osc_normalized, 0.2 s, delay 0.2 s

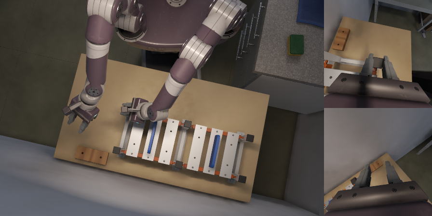R 459 -400 345, 53 -47 -71, -67 -75 0, 43. L 389 -234 198, -16 -63 -76, -97 25 0, 28. Base. Camera 560 -82 1522, -13 0 -99, 4 100 0

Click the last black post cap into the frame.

[-0.002, 0.002, 0.002, 0.000, 0.000, 0.000, 0.09, -0.002, 0.006, 0.001, 0.001, 0.002, -0.011, 0.09, 0.000, 0.000, 0.000]
